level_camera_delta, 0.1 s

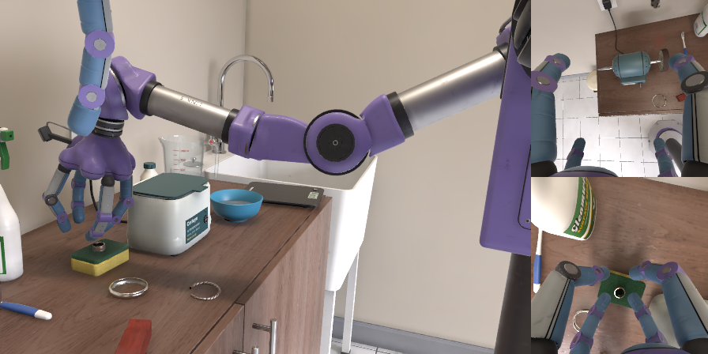R -321 358 960, -23 97 3, 79 17 60, 50, tips 0 -35 179, 35 0 179, 0 35 179, -35 0 179. L -231 17 393, -52 85 5, -26 -21 94, 195, tips 0 110 179, 110 0 179, 0 -110 179, -110 0 179. Camera 442, 1 26 97, 100 -5 0

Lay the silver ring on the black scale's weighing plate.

R503511500500500500499t500500500i500500500m500500500r500500500 L500500500
